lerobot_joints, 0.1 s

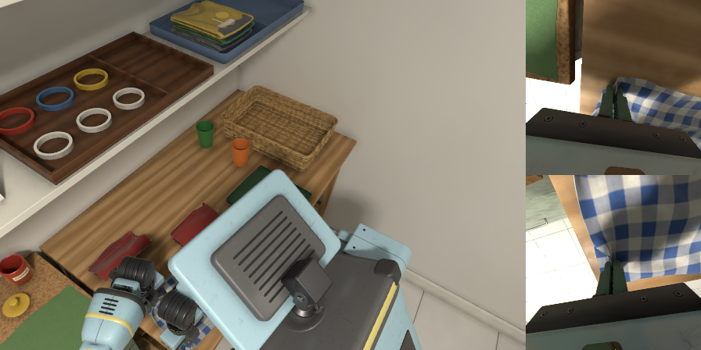R joints 119 -6 -88 93 86 -92 99, 391 120 814, -1 1 -100, -1 -100 -1, 3. L joints 123 27 -92 94 90 -88 66, 540 109 814, 0 -1 -100, 0 -100 1, 4. Torso joints 302. Base. Camera 92 311 1867, 33 -58 -74, -83 -56 7
{"right_j1.pos": 119.0, "right_j2.pos": -5.7, "right_j3.pos": -88.1, "right_j4.pos": 92.9, "right_j5.pos": 85.7, "right_j6.pos": -92.1, "right_j7.pos": 99.0, "right_grip.pos": 2, "left_j1.pos": 123.4, "left_j2.pos": 27.5, "left_j3.pos": -92.0, "left_j4.pos": 93.7, "left_j5.pos": 90.0, "left_j6.pos": -87.6, "left_j7.pos": 66.4, "left_grip.pos": 4, "t1.pos": 302.3, "forward.pos": 0.0, "left.pos": 0.0, "turn_left.pos": 0.0}

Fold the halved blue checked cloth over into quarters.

{"right_j1.pos": 118.7, "right_j2.pos": -5.7, "right_j3.pos": -88.5, "right_j4.pos": 92.7, "right_j5.pos": 85.5, "right_j6.pos": -91.9, "right_j7.pos": 98.8, "right_grip.pos": 4, "left_j1.pos": 123.1, "left_j2.pos": 27.3, "left_j3.pos": -92.2, "left_j4.pos": 93.4, "left_j5.pos": 89.9, "left_j6.pos": -87.4, "left_j7.pos": 66.2, "left_grip.pos": 6, "t1.pos": 302.0, "forward.pos": -0.2, "left.pos": -0.2, "turn_left.pos": 0.0}
